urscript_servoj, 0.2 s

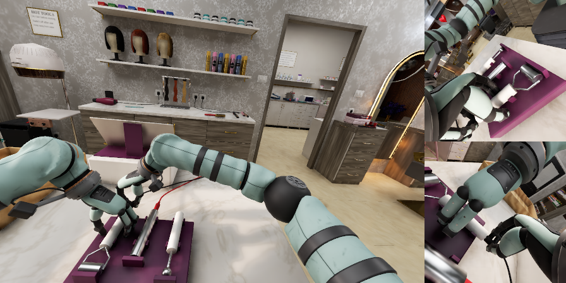R joints 103 39 -65 73 117 -73 9, 628 19 936, 1 0 -100, 40 92 0, 7, tips 10 30 104, 19 49 105, 4 49 105. L joints 92 45 -52 81 142 -99 -20, 554 48 932, 0 0 -100, 27 96 0, 38, tips 14 -14 104, 20 -65 105, 6 -65 105. Torso joints 136. Base. Camera 235 -35 1281, 86 -37 -36, -36 -93 10
servoj([1.7921, 0.6741, -1.1300, 1.2687, 2.0384, -1.2772, 0.1505]) # right
rq_move(234) # right
set_thumb([0.010, 0.030, 0.104]) # right
set_index([0.019, 0.049, 0.105]) # right
set_middle([0.004, 0.049, 0.105]) # right
servoj([1.6088, 0.7879, -0.9008, 1.4086, 2.4743, -1.7263, -0.3570]) # left
rq_move(135) # left
set_thumb([0.014, -0.014, 0.104]) # left
set_index([0.020, -0.065, 0.105]) # left
set_middle([0.006, -0.065, 0.105]) # left
set_torso([0.136])
set_base([0.000, 0.000, 0.0000])

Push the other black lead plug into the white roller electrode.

servoj([1.7947, 0.6764, -1.1297, 1.2938, 2.0304, -1.2759, 0.1446]) # right
rq_move(255) # right
set_thumb([0.017, 0.059, 0.089]) # right
set_index([0.017, 0.034, 0.098]) # right
set_middle([0.004, 0.034, 0.098]) # right
servoj([1.5944, 0.7857, -0.9019, 1.4118, 2.4601, -1.7187, -0.3675]) # left
rq_move(130) # left
set_thumb([0.010, -0.014, 0.104]) # left
set_middle([0.006, -0.068, 0.106]) # left
